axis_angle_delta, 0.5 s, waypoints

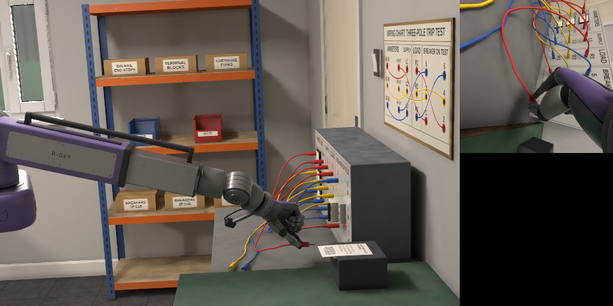R 782 -202 863, 46 -45 -76, 69 73 -2, 0, tips 15 36 122, 16 58 121, 7 33 70, -8 29 64, -17 31 57. Base. Camera 111 -1605 1391, 33 93 -18, 94 -34 -5

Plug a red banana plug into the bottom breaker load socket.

position: 4.9 -1.8 0.2; rotation: 0.05 -0.04 1.00 21.9; gripper: 0.0; thumb: 0.1 1.5 -0.6; index: 0.2 -1.3 -0.4; middle: 0.0 0.0 0.0; ring: -0.1 0.0 -0.1; little: 0.1 0.0 0.1
base: 0.0 0.0 0.0
